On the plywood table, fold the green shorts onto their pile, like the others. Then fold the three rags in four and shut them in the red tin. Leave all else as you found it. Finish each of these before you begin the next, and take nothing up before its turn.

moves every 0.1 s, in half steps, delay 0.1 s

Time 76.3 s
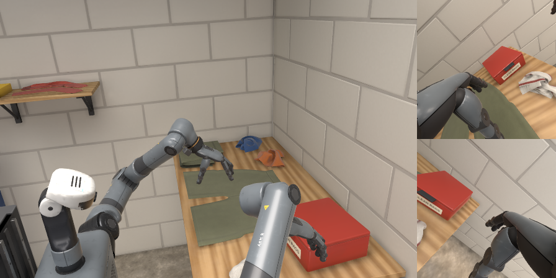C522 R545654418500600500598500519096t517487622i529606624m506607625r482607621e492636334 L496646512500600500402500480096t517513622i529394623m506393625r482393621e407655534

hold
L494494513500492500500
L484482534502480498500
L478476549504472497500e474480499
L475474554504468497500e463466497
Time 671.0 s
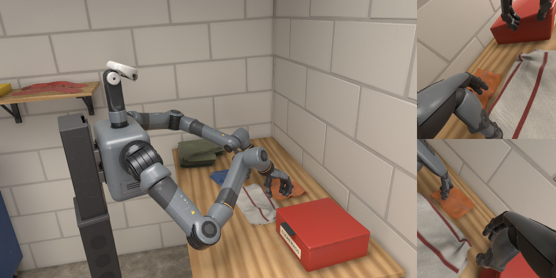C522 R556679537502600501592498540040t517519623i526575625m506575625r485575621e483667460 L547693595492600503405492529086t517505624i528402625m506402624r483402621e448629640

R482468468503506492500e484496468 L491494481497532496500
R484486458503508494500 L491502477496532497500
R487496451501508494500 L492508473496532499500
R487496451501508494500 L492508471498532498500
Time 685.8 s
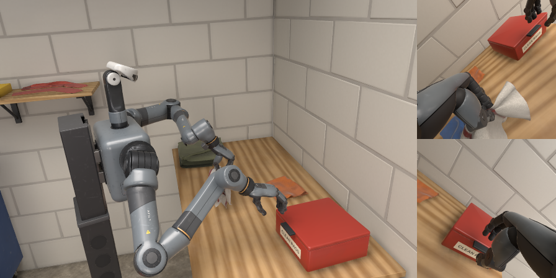C522 R544671494525597503596474513040t517519623i526575625m506575625r485575621e445669438 L506668564487599499401487491000t515475622i523459621m506457622r487453621e445616644

hold
hold
hold
hold
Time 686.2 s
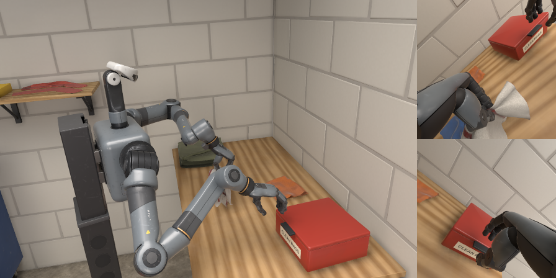C522 R544671494525597503596474513040t517519623i526575625m506575625r485575621e445669438 L506668564487599499401487490000t515475622i523459621m506457622r487453621e446616644

hold
hold
hold
hold
hold
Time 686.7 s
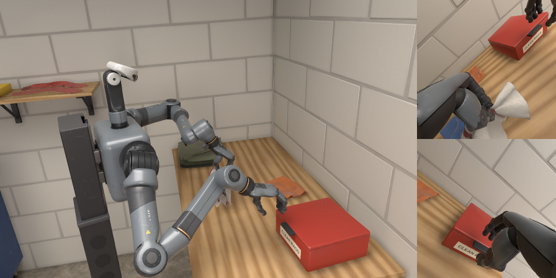C522 R544671494525597503596474513040t517519623i526575625m506575625r485575621e445669438 L506668564487599499401487491000t515475622i523459621m506457622r487453621e446616644

hold
hold
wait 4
L492508497501500504500
L483516492499500506500
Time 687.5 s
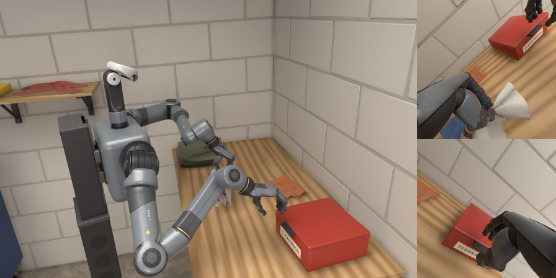C522 R544671494525597503596474513040t517519623i526575625m506575625r485575621e445669438 L506668564486599499401486490000t515475622i523459621m506457622r487453621e446616644

L479518491499500506500e500502500
L479518491499500506500
L479518491499500506500
L481520492501500506500
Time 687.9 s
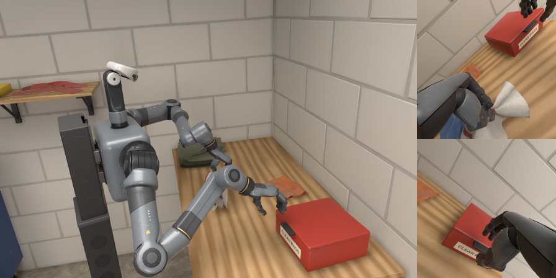C522 R544671494525597503596474513040t517519623i526575625m506575625r485575621e445669438 L502673562481598498402481491000t515475622i523459621m506457622r487453621e446617643

L498516498501500506500
L516514502499500506500
L525514505
L527514506499500504500
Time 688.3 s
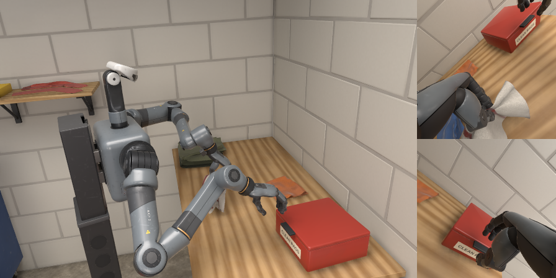C522 R544671494525597503596474513040t517519623i526575625m506575625r485575621e445669438 L502676562477597498403477491000t515475622i523459621m506457622r487453621e447619642

L525512507501500504500
L525510507501500504500
L525512507499500504500
L527512506499500504500
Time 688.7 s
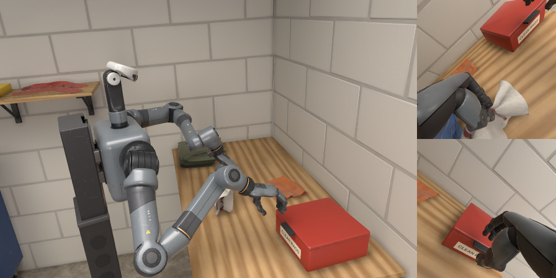C522 R544671494525597503596474513040t517519623i526575625m506575625r485575621e445669438 L507679563474597498404474491000t515475622i523459621m506457622r487453621e449620640

L525512505499500504500
L525512505501500504500
L523516505
L523518505500500502500
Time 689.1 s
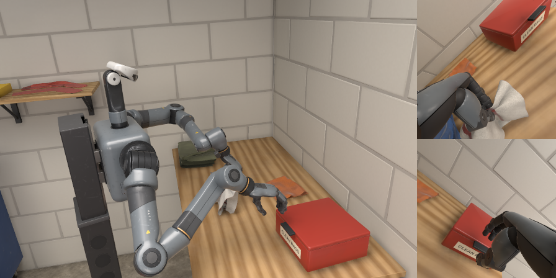C522 R544671494525597503596474513040t517519623i526575625m506575625r485575621e445669438 L513682564471596498405471491000t515475622i523459621m506457622r487453621e451621638

L523518505
L523518507e505500493
L523518507500500502500
L523518505
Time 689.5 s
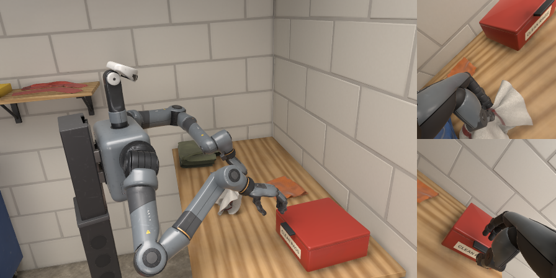C522 R544671494525597503596474513040t517519623i526575625m506575625r485575621e445669438 L518686565470595497405470491000t515475622i523459621m506457622r487453621e452622636

L521518505
L521518505498500502500
L523518505
L523518505
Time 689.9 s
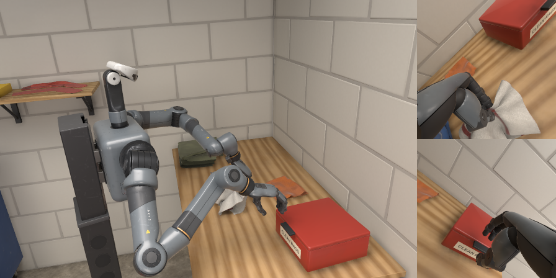C522 R544671494525597503596474513040t517519623i526575625m506575625r485575621e445669438 L523690567468595497406468491000t515475622i523459621m506457622r487453621e454624633

L523518505500500502500
L523518505
L523518505500500502500
L519518506
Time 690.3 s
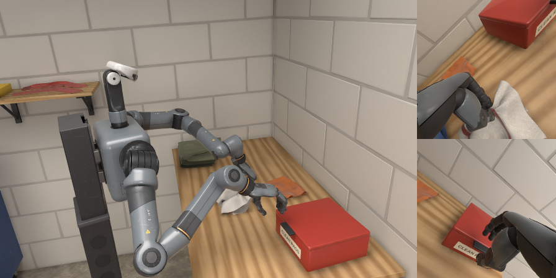C522 R544671494525597503596474513040t517519623i526575625m506575625r485575621e445669438 L528694567467594497406466492000t515475622i523459621m506457622r487453621e456626630

L513512504
hold
hold
hold
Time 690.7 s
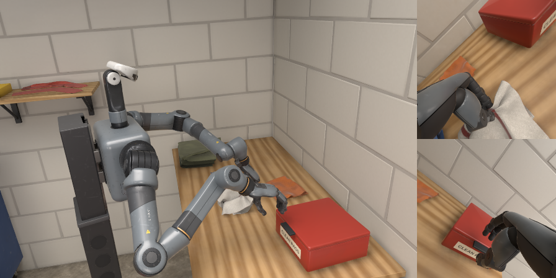C522 R544671494525597503596474513040t517519623i526575625m506575625r485575621e445669438 L530696568466594497406466491000t515475622i523459621m506457622r487453621e456627629

hold
hold
L498498500
hold
hold
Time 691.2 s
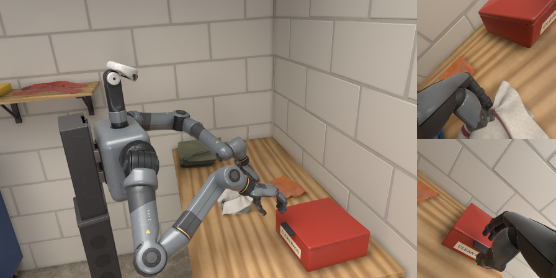C522 R544671494525597503596474513040t517519623i526575625m506575625r485575621e445669438 L530695568466594497406466491000t515475622i523459621m506457622r487453621e456627629

hold
L508506503
L517514504
L521518503
L521516503
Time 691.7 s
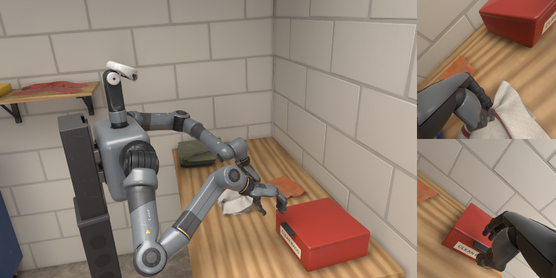C522 R544671494525597503596474513040t517519623i526575625m506575625r485575621e445669438 L532697569466594497406466491000t515475622i523459621m506457622r487453621e457628627

L521516505
L519516506
L519516506
L521516505
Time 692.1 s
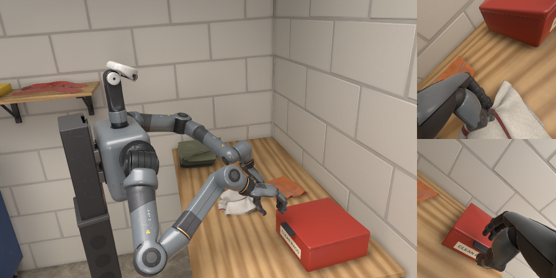C522 R544671494525597503596474513040t517519623i526575625m506575625r485575621e445669438 L536701570466594497406466492000t515475622i523459621m506457622r487453621e458630624

L521516505
L521516505
L521514503
L521514505
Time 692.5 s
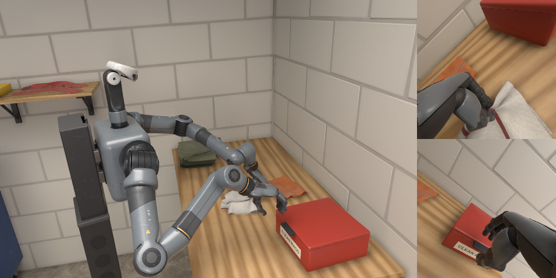C522 R544671494525597503596474513040t517519623i526575625m506575625r485575621e445669438 L541704571466594497406466492000t515475622i523459621m506457622r487453621e460632619

L519512506
L519508506
L519504504
L519502504
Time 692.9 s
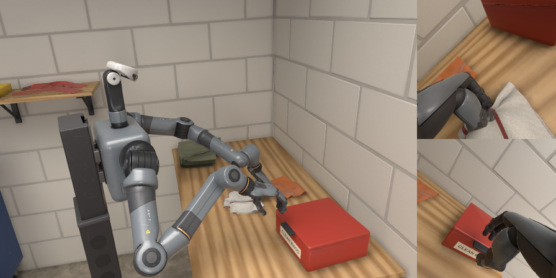C522 R544671494525597503596474513040t517519623i526575625m506575625r485575621e445669438 L545707572466594497406466492000t515475622i523459621m506457622r487453621e461633615

L510502503
hold
hold
L502500502t506465487m500507496r500499500
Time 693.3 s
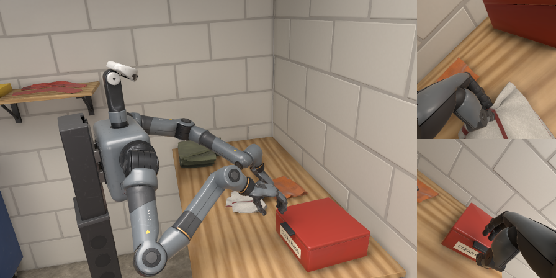C522 R544671494525597503596474513040t517519623i526575625m506575625r485575621e445669438 L547707572466594497406466492000t515475622i523459621m506457622r487453621e462633614

L504500501500500498500t504474492i500503497m500497499r499492501
L506498501499500496500t503495499i502480504m500481502r498479502
L506498501499500496500t502511502i503464504m500463504r497469501
L506498501499500496500t501518502i503465502m500470502r498479499e500492502
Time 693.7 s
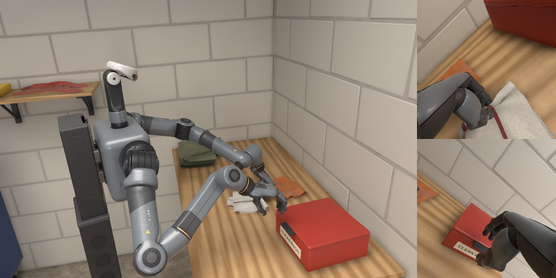C522 R544671494525597503596474513040t517519623i526575625m506575625r485575621e445669438 L548707573468595497406468492014t517471622i525441625m506439625r486434623e462633614

L504498501501500496500t500516501i502477499m500482499
L504496501501498496500t500507500i501492499m500494498r499495499
L504496501499500496500
L506496501499500496500i500501500
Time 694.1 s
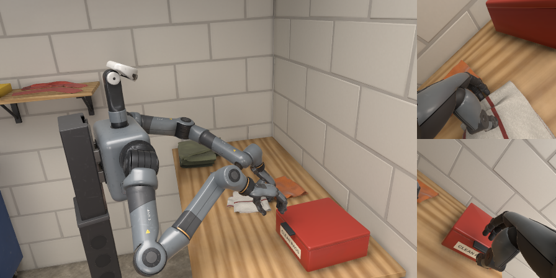C522 R544671494525597503596474513040t517519623i526575625m506575625r485575621e445669438 L549706573471596497405471491051t517487624i527419625m506420624r485421621e462632615

L506494501501500494500
L506494501501500494500t500499500
L506494503501500494500
L506494503499500494500
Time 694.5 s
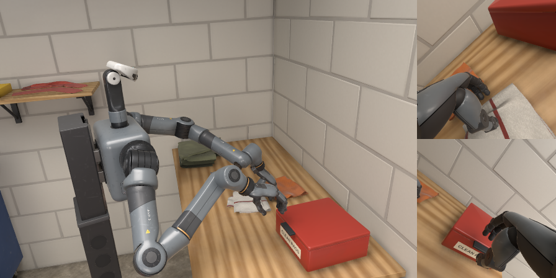C522 R544671494525597503596474513040t517519623i526575625m506575625r485575621e445669438 L551705573475597498404475491050t517487624i527420624m506420624r484420621e462632615

L506494501499500494500
L506494501501500496500
L506492503501500494500
L505478505501504490500
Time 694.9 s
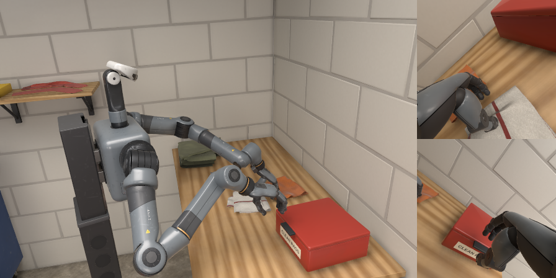C522 R544671494525597503596474513040t517519623i526575625m506575625r485575621e445669438 L553703574479598498403479491050t517486624i527420624m506420624r484420621e461631617

L502464512500508488500
L502456514500508486500
L500458514500510486500
L493462521500514488500
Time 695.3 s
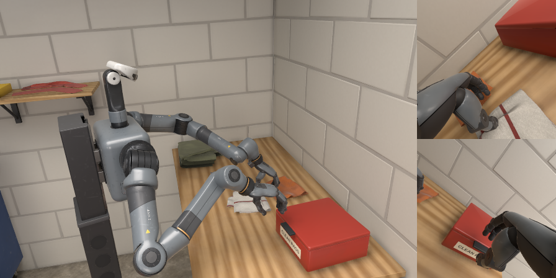C522 R544671494525597503596474513040t517519623i526575625m506575625r485575621e445669438 L553695576489599500401489497050t517486624i527420624m506420624r484420621e459629624

L486464528499518490500
L482466531499520492500e470478550
L480466533499520492500e474474546
L480464533499520492500
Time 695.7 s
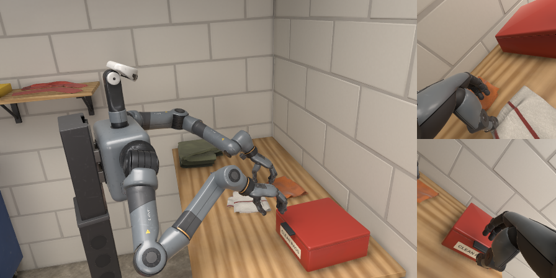C522 R544671494525597503596474513040t517519623i526575625m506575625r485575621e445669438 L550688583496600500401496512050t517486624i527420624m506420624r484420621e453624635

L482468529499518492500
L490480517499512494500
L497494506
hold
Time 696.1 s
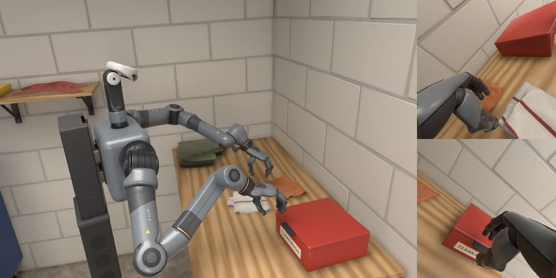C522 R544671494525597503596474513040t517519623i526575625m506575625r485575621e445669438 L548683587501600500402501521050t517486624i527420624m506420624r484420621e448622640

hold
hold
R486508528499498504500 L498502500500498502500
R473518556497496508500 L498504498501494504500
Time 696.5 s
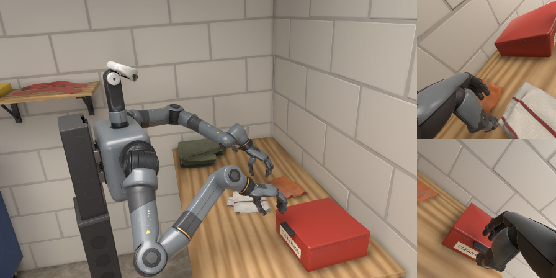C522 R543672497524597503596476514040t517519623i526575625m506575625r485575621e446669438 L548683587500600500402500520050t517486624i527420624m506420624r484420621e449622640

R471522567495498511500 L500506498501494506500
R471522567495498511500e540502513 L500506498501494506500
R471522567495496511500 L500506498501494504500
R471522567495496511500 L500506498501496504500
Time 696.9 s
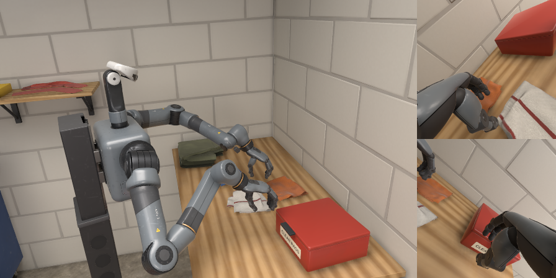C522 R536677511517599500597484517040t517519623i526575625m506575625r485575621e454670441 L548685586496600500401496515050t517486624i527420624m506420624r484420621e450622639

R469522567496496513500 L500506498501496504500
R469524567496496513500 L500506498501494504500
R471524567497496510500 L498506498501494506500
R471522567497496510500 L497504496501494506500
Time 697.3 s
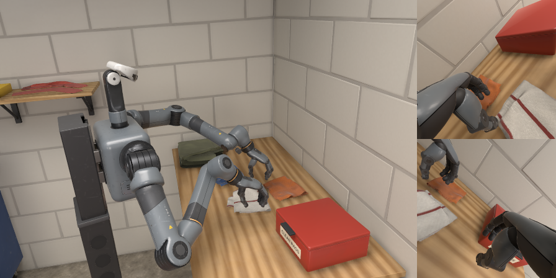C522 R530682525508600497598492520040t517519623i526575625m506575625r485575621e462673449 L547686586492600501401492511050t517486624i527420624m506420624r484420621e451622637

R469522567496496513500 L499504496501494504500
R469524567496496513500 L499506496501494504500
R466526563493496511500 L496516497501494506500
R465528557489498512500 L493524495501492508500
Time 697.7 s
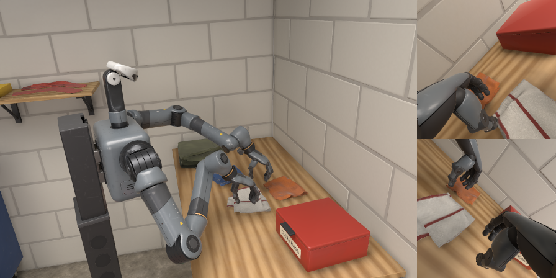C522 R522687539500600493597501523040t517519623i526575625m506575625r485575621e469677460 L547688585489599501401489507050t517486624i527420624m506420624r484420621e452623635

R463528553489498512500 L491528491501492508500
R463528553490498513500 L491526491499492508500
R463528555490500513500 L491528491499490508500
R463528555489500512500e516506556 L491528491501490506500
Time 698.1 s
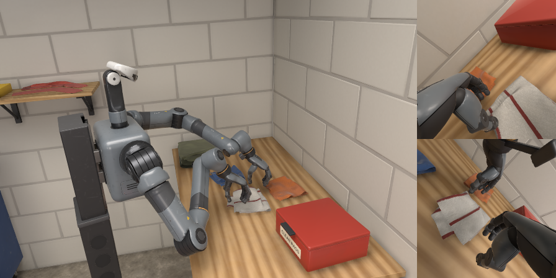C522 R514693551491598485597512523040t517519623i526575625m506575625r485575621e473680473 L545694583482598499402482500050t517486624i527420624m506420624r484420621e454626633

R461530556489498512500 L491528491501490508500
R463530553489498512500 L491526493501490508500
R463530553489498512500 L493526491499492508500
R464526551489498512500e523490547 L493526493499492506500
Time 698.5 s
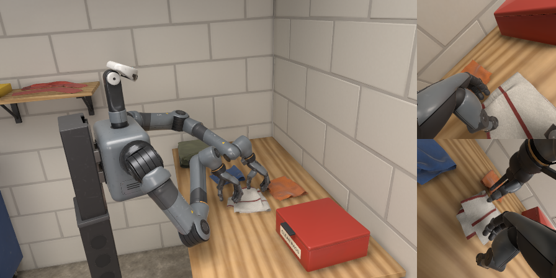C522 R506700562483596476595522522040t517519623i526575625m506575625r485575621e475681485 L543700581477597498403477493050t517486624i527420624m506420624r484420621e455628630

R478516533e528484525 L493516495501494504500
R493506509498500502500e515492504 L498506498
hold
R500498498
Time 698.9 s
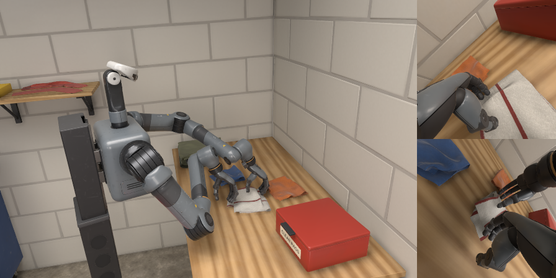C522 R503702566480594473594526522040t517519623i526575625m506575625r485575621e479679488 L542702581475597498404475490050t517486624i527420624m506420624r484420621e456629629

hold
hold
R502508498 L500506500
R503516496 L500512500
